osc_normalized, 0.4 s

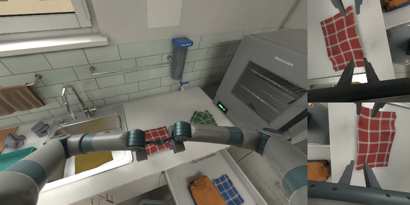R 471 -81 974, 23 8 -97, 94 26 24, 33. L 426 80 974, 24 -2 -97, -94 -26 -23, 33. Base. Head 3 45. Camera 138 4 1668, 70 4 -71, 5 -100 0

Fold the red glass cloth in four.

[-0.069, 0.168, 0.062, 0.071, 0.083, -0.383, 0.49, 0.171, 0.124, 0.061, -0.030, 0.087, -0.392, 0.49, 0.000, 0.000, 0.000, 0.000, 0.000]
